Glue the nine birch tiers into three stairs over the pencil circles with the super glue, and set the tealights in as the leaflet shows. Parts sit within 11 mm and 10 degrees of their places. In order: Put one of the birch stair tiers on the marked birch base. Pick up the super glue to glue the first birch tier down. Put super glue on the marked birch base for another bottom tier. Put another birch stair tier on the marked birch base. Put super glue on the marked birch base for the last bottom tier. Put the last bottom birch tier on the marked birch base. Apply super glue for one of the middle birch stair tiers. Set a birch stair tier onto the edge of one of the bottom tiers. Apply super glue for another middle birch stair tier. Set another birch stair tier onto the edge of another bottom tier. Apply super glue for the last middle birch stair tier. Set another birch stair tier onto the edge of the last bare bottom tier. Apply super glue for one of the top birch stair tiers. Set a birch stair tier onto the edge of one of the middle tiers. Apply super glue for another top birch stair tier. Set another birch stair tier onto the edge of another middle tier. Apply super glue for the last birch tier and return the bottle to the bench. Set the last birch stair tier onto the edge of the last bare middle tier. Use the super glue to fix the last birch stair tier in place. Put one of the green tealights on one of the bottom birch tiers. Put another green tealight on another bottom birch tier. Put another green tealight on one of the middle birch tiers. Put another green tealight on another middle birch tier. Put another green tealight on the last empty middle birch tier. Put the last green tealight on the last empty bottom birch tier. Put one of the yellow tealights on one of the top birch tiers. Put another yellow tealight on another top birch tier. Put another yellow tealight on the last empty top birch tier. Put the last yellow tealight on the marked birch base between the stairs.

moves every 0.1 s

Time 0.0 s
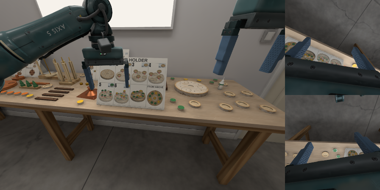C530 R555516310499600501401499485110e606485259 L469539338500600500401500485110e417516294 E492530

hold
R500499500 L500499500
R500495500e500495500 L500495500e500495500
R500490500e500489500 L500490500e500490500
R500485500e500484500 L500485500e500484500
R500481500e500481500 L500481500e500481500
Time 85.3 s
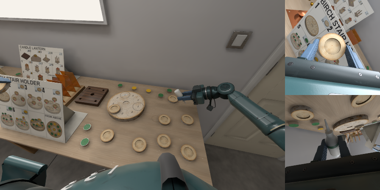C542 R551603366423551537457500410029e609573272 L349565339466556576577471556069e372542223 E512542

L540472532497513502500
L540474532495514503500e492495538
L541476533495514503500e494496541
L543478533496514503500e497497544
L544481532497512503500
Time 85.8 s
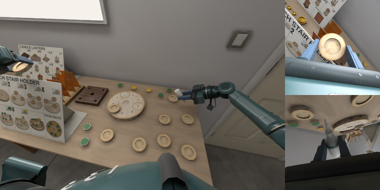C542 R551602366423551537457500410029e609572272 L370551357482561578590478538069e368538243 E512542

L546487531497510503500
L547494531498507503500
L548499529499504502500
L549507525500500501500
L548514521500497501500
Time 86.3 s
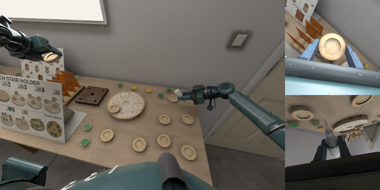C542 R551603366423551537457500410029e609573272 L395549373488563577594483529069e370536266 E512542

L547522518501494501500
L546525517501491500500
L546524518500490500500
L547520520498490501500e531500550
L547514523495490501500e540497554
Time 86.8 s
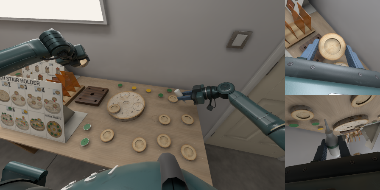C542 R551603366423551537457500410029e609573272 L419561383476563574589484543069e381537290 E512542

L546508526492491502500e547496554
L544508526489493503500e551496548
L542513523488495503500e553495541
L538527516490497502500
L534539509493498501500
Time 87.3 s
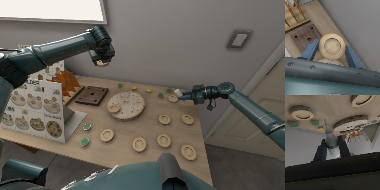C542 R551602366423551537457500410029e609572272 L441567396465574558583496555069e406535314 E512542

L530548502496499500500
L528550499498500500500
L525551498499500500500
L524551497499500500500
L523552496499499500500
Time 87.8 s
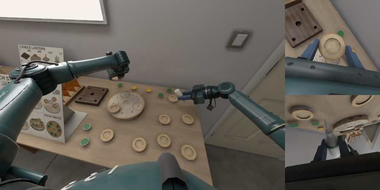C542 R551602366423551537457500410029e609572272 L456594396464576554583499556069e418546319 E512542

L522552495
L520548494
L518543495
L513531496
L508518497
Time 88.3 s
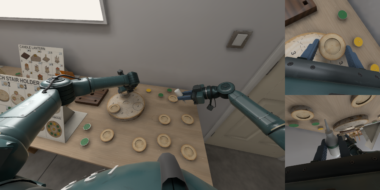C542 R551602366423551537457500410029e609572272 L466617394463576553582500557069e429557320 E512542

L503508499
hold
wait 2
L500500500
L499503500
L498505500
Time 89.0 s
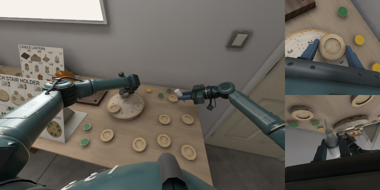C542 R551602366423551537457500410029e609572272 L466620394464576553582500557069e430558320 E512542

L497505500
L498504500
L499504500
L500504500
L500504500
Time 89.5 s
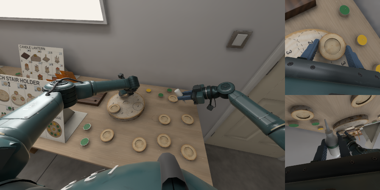C542 R551602366423551537457500410029e609572272 L465622394463576553582500557069e429560319 E512542

L500504499
L500503500
L501503500
L500500500
hold
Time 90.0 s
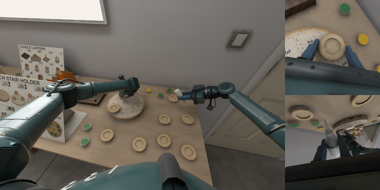C542 R551602366423551537457500410029e609572272 L466623394464576553582500557069e430560319 E512542

hold
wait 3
L500500500500500500517
hold
hold
L500500500
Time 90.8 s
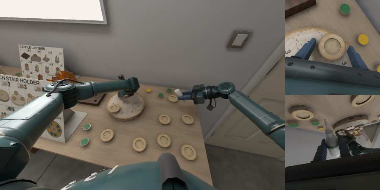C542 R551602366423551537457500410029e609572272 L465623394464576553582500557084e430560319 E512542

hold
R491501501 L500491500
R478502503 L500477500
R462503505 L500464500
R451503507 L499457500
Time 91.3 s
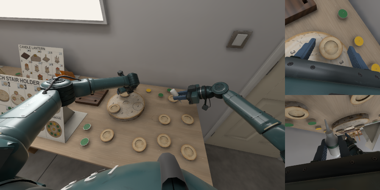C542 R543603367423551537457500410029e606574275 L465615394464576554582500557086e428556320 E512542

R444504508500500499500 L500454500
R444504509e475500521 L500455500
R444504509e472499521 L500462500
R445504509e469499520 L500473500
R444505508 L499485501
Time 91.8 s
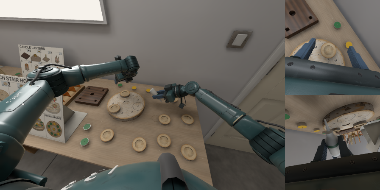C542 R514605372423552537457500410028e591574285 L466594394464576553582500557086e425547321 E512542

R444504508 L500494501
R445505508 L500499500
R445507508500500499500
R453511507
R467516505
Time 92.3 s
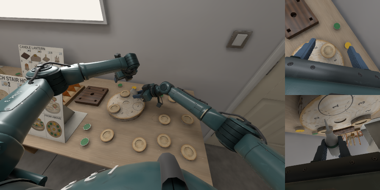C542 R485609375423553536457500410028e569574293 L466593394464576553582500557086e425547321 E512542

R483515503
R494508501
hold
hold
hold
R500501501
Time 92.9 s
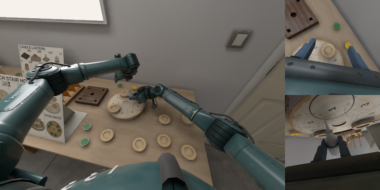C542 R481613376423553537457500410028e563575293 L466593394464576553582500557086e425547321 E512542

R500503501
R500503501
R501503501
R501503501
R500504500
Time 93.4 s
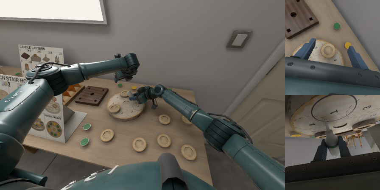C542 R481615377423553536457500410028e562576293 L466593394464576553582500557086e425547321 E512542

R500503500
R500503500
R500503500
R500504500
R500500500
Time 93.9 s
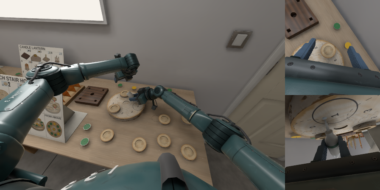C542 R481616377423553537457500410028e561576293 L466593394464576553582500557086e425547321 E512542

hold
hold
hold
hold
hold
R498500496
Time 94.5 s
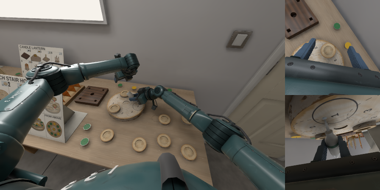C542 R481616376423553537457500410028e561576292 L466593394464576553582500557086e425547321 E512542

R496500492
R496500490
R496500490
R496500489
R496499489
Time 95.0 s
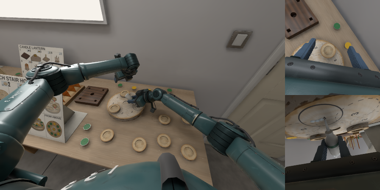C542 R479616371424553537457500410028e565578291 L466593394464576553582500557086e425547321 E512542

R497499490
R497499490
R498496494
R500493498
hold
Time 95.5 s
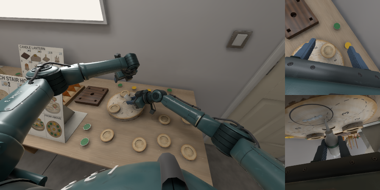C542 R478614368423553537457500410028e568578290 L466593394464576553582500557086e425547321 E512542

R500498500
hold
hold
R501497487
R503495473500499500500 L502501499
R505493459e535501490 L511504492497500498500
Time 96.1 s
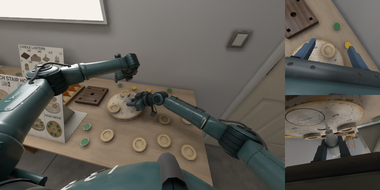C542 R478613363424553537457500410028e573579289 L466593394464576553582500557086e425547321 E512542

R505491451500498501500 L521508483494500496500
R505490446500498501500 L532513474491500495500
R505490446499497500500 L540517469490500493506
R505490447 L544518466489500493500
R505490447500498500500 L544518466488500492500
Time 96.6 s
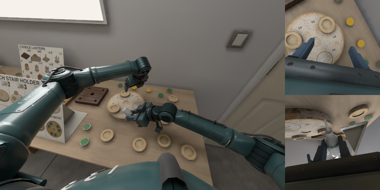C542 R482607333422553534460500408028e590582280 L486601379473588539582500557092e433551322 E512542

R505490446500498500500 L544517466488500492500
R505491447500498500500 L544517466488500492500
R505491451500498500500 L545517465488500493500
R505492456500498501500 L545517465488500492500
R503494469 L545517465488500492500
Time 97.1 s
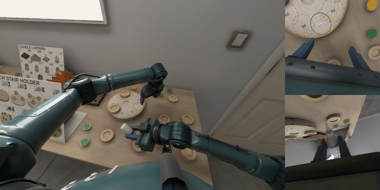C542 R485603308421552532463500407028e598587269 L509610362487597519582500557092e446557322 E512542

R501497482 L544517466488500492500
R500499492 L544518466489501492500
L541520468490500493500
R500500500 L531522475492500494500
L520522484494500496500
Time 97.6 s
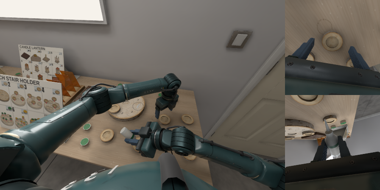C542 R485602305421552532463500407028e599588266 L528619347498600503582500557092e460565318 E512542

L509514493
hold
hold
hold
L499511501
L498521501
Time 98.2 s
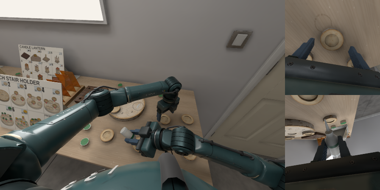C542 R485602305421552532463500407028e599588266 L531624345500600500582500557092e461567317 E512542

L498523500
L500518501
L500511500
hold
hold
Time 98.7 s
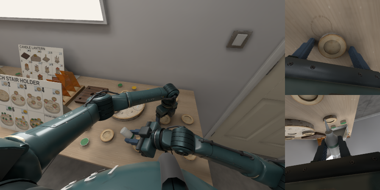C542 R485602305421552531463500407028e599588266 L530632345500600500582500557092e462570315 E512542

L500499500500500500463
hold
hold
hold
hold
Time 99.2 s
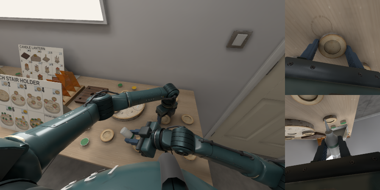C542 R485602305421552531463500407028e599588266 L530632345500600500582500557069e462570315 E512542

hold
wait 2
L498486501
L494472503
L482468510
L470473517
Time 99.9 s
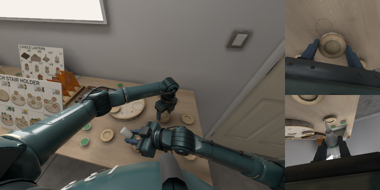C542 R485602305421552531463500407028e599588267 L527623347500600501582500557069e458566318 E512542

L462483522
L458490524
L457495523
L456495524
L457498525
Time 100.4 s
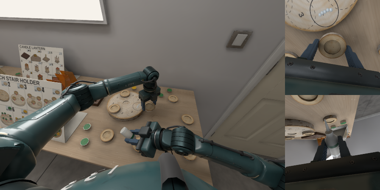C542 R485602305421552531463500407028e599588266 L505617359500600500582500557069e441563320 E512542

L459501523
L468508518
L480512512
L492510505
hold
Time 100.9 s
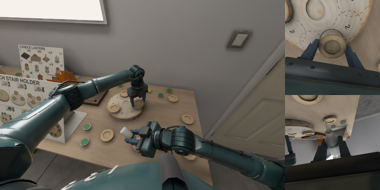C542 R485602305421552532463500407028e599588266 L491621366500600500582500557069e433563319 E512542

hold
L500500500
hold
L499502500
L499504500
L498506500
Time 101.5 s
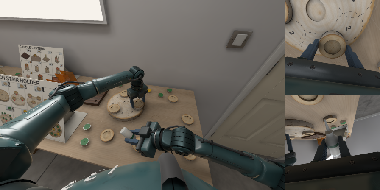C542 R485602305421552531463500407028e599588266 L490622366500600500582500557069e433563319 E512542

L499506500
L499505499
L500504499
L500503500
L500503500
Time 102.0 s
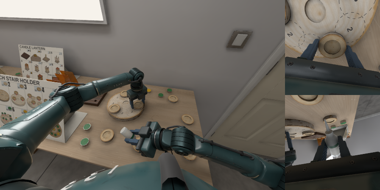C542 R485602305421552531463500407028e599588266 L490624366500600500582500557069e433564318 E512542

L500504500
L500504500
L500504500
L500500500
hold
hold
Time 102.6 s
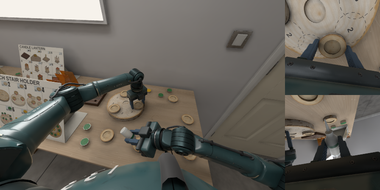C542 R485602305421552531463500407028e599588266 L490625366500600500582500557069e433565318 E512542

hold
hold
hold
L500500500500500500517
hold
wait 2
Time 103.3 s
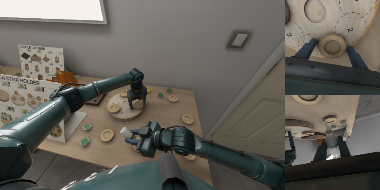C542 R485602305421552531463500407028e599588266 L490625366500600500582500557086e433565318 E512542

R497500504 L503495500
R491500513500499500500 L509481502
R483501523500497500500 L518469505
R476502532500496500500 L529465508
R472502538500496500500 L538466509
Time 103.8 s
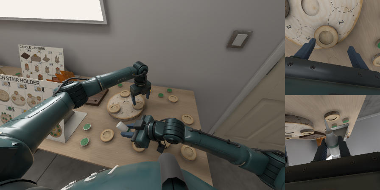C542 R479603313420552529467500406028e593586274 L497614368500600500582500557086e439560321 E512542

R470501541500496500500 L543466510
R470502540500496501500 L542468510
R470501540501496501500 L541468510
R470502541501496500500 L537472509
R471502541500496500500 L526480507
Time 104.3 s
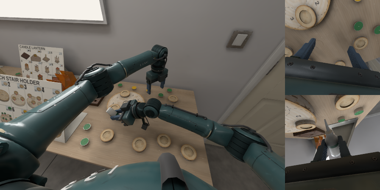C542 R462604334417552522474500403028e575579289 L518598374500600499582500557086e465547321 E512542

R470503542500496501500 L515488505
R470504542501496501500 L506495503501500500500
R473507537501497500500
R481513526501498500500 L500500500
R489515515
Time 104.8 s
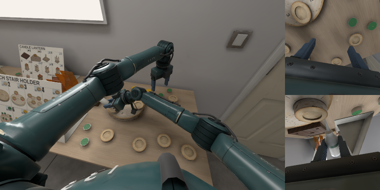C542 R448607353415551517481500402028e550575293 L523595375500600500582500557086e472543319 E512542

R496510506500500500500
hold
hold
hold
R500502500
R500503500
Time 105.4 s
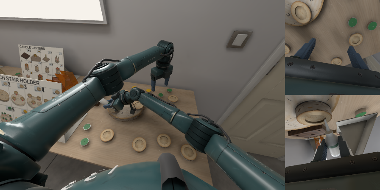C542 R447609355415551517481500402028e546575292 L522595375500600500582500557086e472543319 E512542

R500503500
R500503500
R500504500
R499504500
R500503500
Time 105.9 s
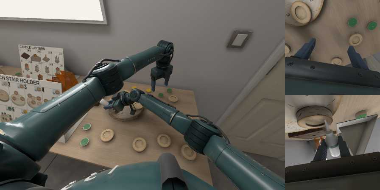C542 R447611355415551516481500402028e545576292 L522595375500600500582500557086e472543319 E512542

R500503500
R501503501
R500503500
R500500500
hold
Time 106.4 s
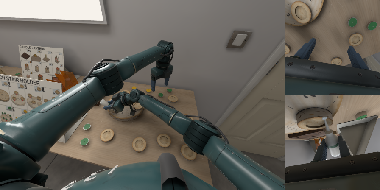C542 R447612355415551517481500402028e545576291 L522595375500600500582500557086e472543320 E512542

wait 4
R500501500
R500502500
R500504500
R500500500
hold
hold
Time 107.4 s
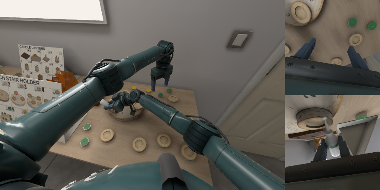C542 R447612355415551517481500402028e545576291 L522595375500600500582500557086e472543319 E512542

hold
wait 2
R503500503
R505500507
R506500508
R504500508
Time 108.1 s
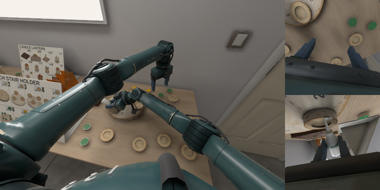C542 R449612357415551516481500402028e544575292 L522595375500600500582500557086e472543319 E512542

R504499508
R504499508
R505500508
R504500508
R502496505
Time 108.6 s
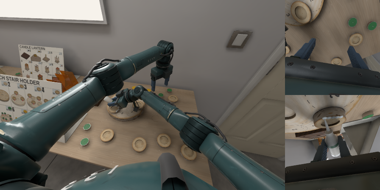C542 R451612361415550516481500402028e541573292 L522595375500600500582500557086e472543319 E512542

R500493502
R501494500
hold
R500500500
hold
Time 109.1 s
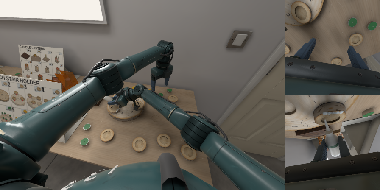C542 R451610361415551516481500402028e542572293 L522595375500600500582500557086e472543319 E512542

hold
R508499493
R517498484
R529498474
R535497467e561515491
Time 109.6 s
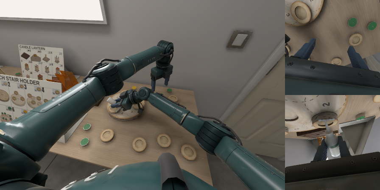C542 R459609354416551517480501402028e555577292 L522595375500600500582500557086e472543319 E512542

R539497462e563511487
R540497461e558508483
R540497461e554506479
R540497462e551503477 L500501498
R540497462 L500505488
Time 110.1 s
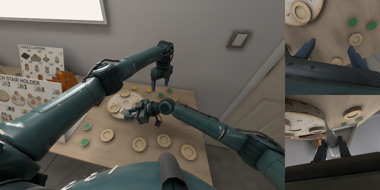C542 R480607334416551517480501402028e586581283 L522595374500600500582500557086e472544320 E512542

R540496462 L500510475
R540496462 L500514462
R540496463 L501517454499500500506
R541496463 L501519449
R540496463500499501500 L501520449
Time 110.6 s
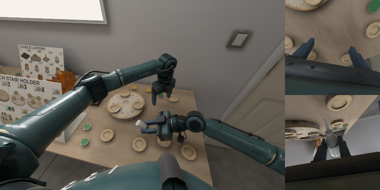C542 R502605314416551517481501402028e609580266 L523603353500600501582500557092e457554322 E512542

R541497462 L501520449
R540496463 L501519450
R541496463 L501519449
R541497463 L501520449
R540497463 L502522450
